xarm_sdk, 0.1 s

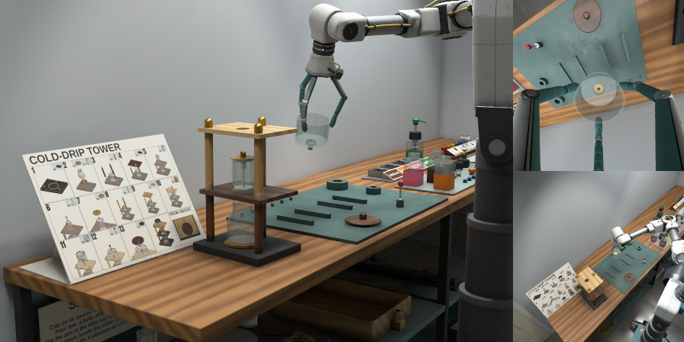R 552 -345 276, 20 -21 -96, 89 45 9, 89, tips 0 -49 199, 45 27 199, -44 26 199. Base. Camera -185 1524 518, 43 -88 -19, -90 -44 0
arm.set_servo_cartesian([552.3, -345.0, 276.2, 174.7, 15.9, 115.7])
arm.set_gripper_position(434)
arm.move_thumb(0.0, -49.4, 199.0)
arm.move_index(45.1, 26.7, 199.5)
arm.move_middle(-44.0, 26.1, 199.1)
base.move(0.0, 0.0, 0.0)

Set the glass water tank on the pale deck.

arm.set_servo_cartesian([555.8, -283.6, 306.5, 175.5, 13.4, 116.3])
arm.set_gripper_position(363)
arm.move_thumb(0.0, -30.2, 196.5)
arm.move_index(18.8, 10.9, 195.7)
arm.move_middle(-18.4, 10.5, 195.2)
base.move(0.2, 0.0, 0.0)
